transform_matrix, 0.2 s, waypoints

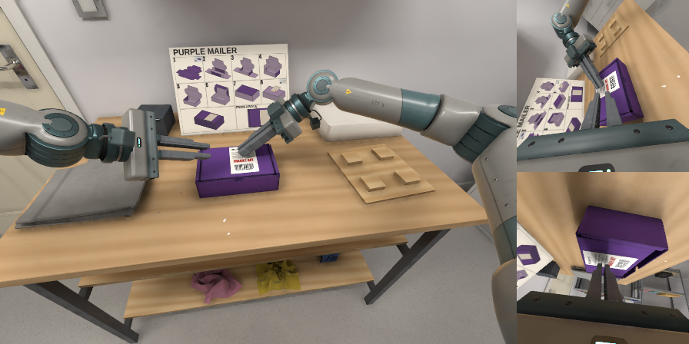R 639 -49 88, 4 77 -64, -100 1 -4, 6. L 574 51 143, 43 -75 -50, -75 1 -66, 12. Base. Camera 137 -13 462, 73 -12 -67, -16 -99 0
right matrix: 0.021 -0.999 0.036 0.639 -0.643 0.014 0.766 -0.049 -0.765 -0.039 -0.642 0.088; gripper: 0.006
left matrix: -0.498 -0.755 0.427 0.574 -0.658 0.008 -0.753 0.051 0.565 -0.656 -0.500 0.143; gripper: 0.012
base: 0.000 0.000 0.000

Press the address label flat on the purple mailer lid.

right matrix: 0.021 -0.999 0.033 0.629 -0.642 0.012 0.766 -0.050 -0.766 -0.037 -0.642 0.076; gripper: 0.008
left matrix: -0.462 -0.794 0.395 0.587 -0.658 0.009 -0.753 0.121 0.594 -0.608 -0.527 0.158
